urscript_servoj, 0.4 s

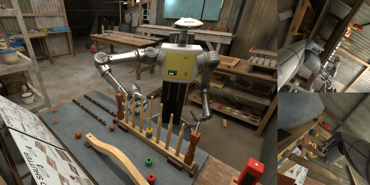R joints 60 76 -92 120 -55 -49 46, 642 -235 909, 97 -22 1, 22 97 4, 13, tips 15 31 135, 26 59 136, 6 60 135, -11 46 60. L joints -40 10 -5 101 143 -62 18, 259 138 635, 32 -56 77, -84 22 50, 104, tips 9 10 133, 25 -112 135, 6 -113 135, -11 -113 131. Torso joints 570. Base. Camera 1275 -97 1395, -86 -16 -49, -20 98 2
servoj([1.0424, 1.3314, -1.6004, 2.1019, -0.9546, -0.8480, 0.8078]) # right
rq_move(224) # right
set_thumb([0.015, 0.031, 0.135]) # right
set_index([0.026, 0.059, 0.136]) # right
set_middle([0.006, 0.060, 0.135]) # right
set_ring([-0.011, 0.046, 0.060]) # right
servoj([-0.6908, 0.1729, -0.0937, 1.7630, 2.4908, -1.0735, 0.3089]) # left
rq_move(0) # left
set_thumb([0.009, 0.010, 0.133]) # left
set_index([0.025, -0.112, 0.135]) # left
set_middle([0.006, -0.113, 0.135]) # left
set_ring([-0.011, -0.113, 0.131]) # left
set_torso([0.570])
set_base([0.000, 0.000, 0.0000])

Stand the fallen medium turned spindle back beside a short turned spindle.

servoj([1.0385, 1.3284, -1.6002, 2.0977, -0.9589, -0.8482, 0.8099]) # right
rq_move(219) # right
set_thumb([0.015, 0.030, 0.135]) # right
set_index([0.026, 0.060, 0.136]) # right
set_middle([0.006, 0.061, 0.136]) # right
set_base([0.000, 0.000, -0.0002])
